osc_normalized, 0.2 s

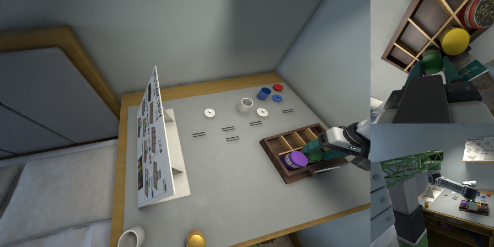R 558 -325 99, 0 0 -100, -55 -84 0, 54. Base. Head -12 58. Camera 510 181 543, 52 -11 -85, -21 -98 0

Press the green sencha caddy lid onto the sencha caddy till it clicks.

[0.001, -0.001, -0.033, 0.000, 0.000, 0.000, 0.14, 0.000, 0.000, 0.000, 0.000, 0.000]
